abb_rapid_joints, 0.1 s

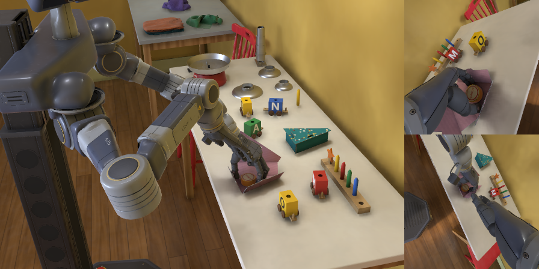R joints 59 92 -77 116 91 -82 18, 382 -174 186, -24 -20 -95, 72 62 -31, 29, tips 56 104 75, 27 144 97, 5 151 106, -17 145 97, -40 123 85. L joints 29 52 -86 97 29 -68 41, 488 3 21, 0 0 -100, -90 45 0, 54, tips 15 -12 125, 24 -81 125, 6 -81 125, -10 -40 66, -21 -39 59. Torso joints 502. Base. Camera 354 -1183 876, 0 86 -50, 100 -4 -6
T_ROB_R: MoveAbsJ [58.6,91.6,-77.3,116.3,91.5,-82.4,17.6], vmax, fine, tool0;
T_ROB_R: g_MoveTo 28.5;
T_ROB_R: Set_thumb [55.8,103.7,74.7];
T_ROB_R: Set_index [26.5,143.7,96.8];
T_ROB_R: Set_middle [4.5,150.6,105.7];
T_ROB_R: Set_ring [-17.4,144.6,97.3];
T_ROB_R: Set_little [-39.8,122.5,85.2];
T_ROB_L: MoveAbsJ [28.8,52.4,-86.2,97.2,29.0,-68.5,41.2], vmax, fine, tool0;
T_ROB_L: g_MoveTo 54.2;
T_ROB_L: Set_thumb [14.7,-11.9,124.5];
T_ROB_L: Set_index [23.5,-80.8,125.3];
T_ROB_L: Set_middle [6.5,-81.2,125.2];
T_ROB_L: Set_ring [-9.7,-40.3,66.1];
T_ROB_L: Set_little [-21.0,-38.8,59.2];
Set_torso [502.2];
Set_base [0.0,0.0,0.0];

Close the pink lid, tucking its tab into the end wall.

T_ROB_R: Set_thumb [55.6,103.5,75.2];
T_ROB_R: Set_index [26.5,142.9,97.0];
T_ROB_R: Set_middle [4.5,153.2,101.9];
T_ROB_R: Set_ring [-17.3,144.6,97.3];
T_ROB_R: Set_little [-39.7,122.5,85.2];
T_ROB_L: MoveAbsJ [28.2,53.9,-84.4,98.6,30.7,-70.8,41.1], vmax, fine, tool0;
T_ROB_L: g_MoveTo 54.6;
T_ROB_L: Set_thumb [14.7,-11.7,124.5];
T_ROB_L: Set_index [23.5,-81.0,125.3];
T_ROB_L: Set_middle [6.4,-81.3,125.2];
T_ROB_L: Set_ring [-9.8,-40.3,66.2];
T_ROB_L: Set_little [-20.9,-38.8,59.4];
